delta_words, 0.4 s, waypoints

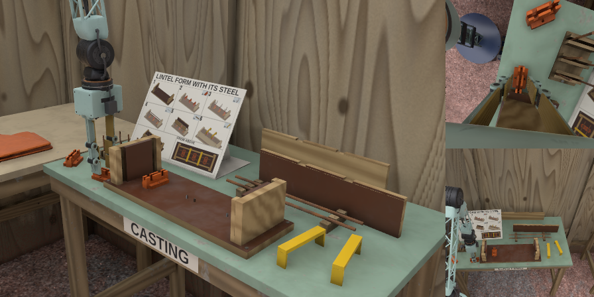R -358 559 1358, 0 100 0, 56 0 83, 44. Base. Camera 1462, 1 35 94, 100 -2 0

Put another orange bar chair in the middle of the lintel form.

R right 1 down 15 away 1 ccw 1 B500500500
